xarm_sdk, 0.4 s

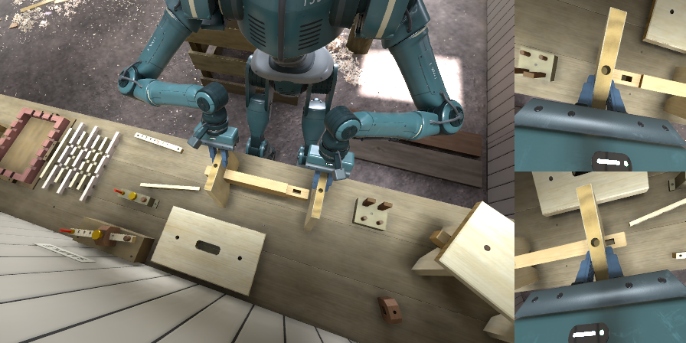R 409 -140 181, 42 -2 -91, -5 -100 0, 22. L 425 164 172, 42 -2 -91, -5 -100 0, 22. Base. Camera 637 88 826, -31 -16 -94, -22 97 -9
right.set_servo_cartesian([409.3, -139.9, 181.1, -179.9, -24.6, -3.0])
right.set_gripper_position(167)
left.set_servo_cartesian([424.7, 163.5, 171.7, -179.9, -24.9, -3.2])
left.set_gripper_position(167)
base.move(0.0, 0.0, 0.0)

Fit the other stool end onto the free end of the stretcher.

right.set_servo_cartesian([410.3, -117.4, 180.3, -178.4, -25.4, -3.5])
right.set_gripper_position(6)
left.set_servo_cartesian([423.9, 163.9, 164.7, -180.0, -24.6, -3.3])
left.set_gripper_position(1)
base.move(-0.1, 0.0, 0.0)
